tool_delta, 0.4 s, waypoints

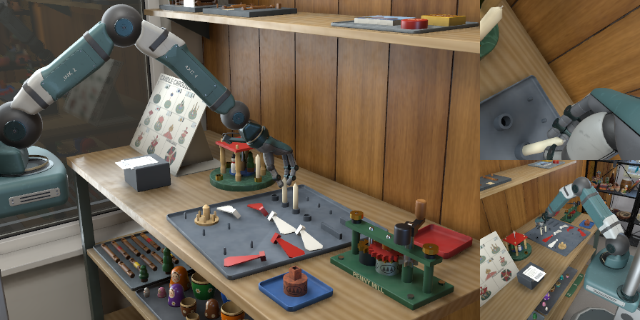R 102 559 1511, 18 96 -19, 84 -5 54, 6, tips 15 36 124, 23 59 125, 7 57 125. Base. Camera 637, -1 31 95, 100 3 0

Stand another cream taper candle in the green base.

R491501453500500500494t501508498i499496499m500497499 B500500500
